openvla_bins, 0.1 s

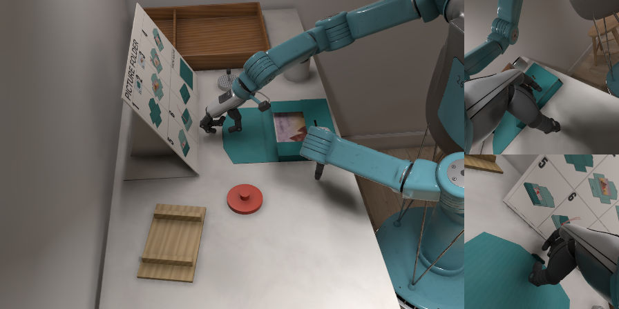R -28 -59 1360, 2 71 71, -100 5 -3, 18, tips 17 23 107, 17 69 107, 6 43 74. L 219 12 1256, 3 58 81, -14 81 -58, 54, tips 15 0 125, 15 -94 126, 6 -44 74. Base. Camera 931, -2 -71 -71

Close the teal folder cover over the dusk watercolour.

128 130 130 128 128 128 37 128 130 128 127 127 128 128 128 128 128 128 128 128 128 128 142 128 128 128 128 128 128 128 128 128 128 128 128
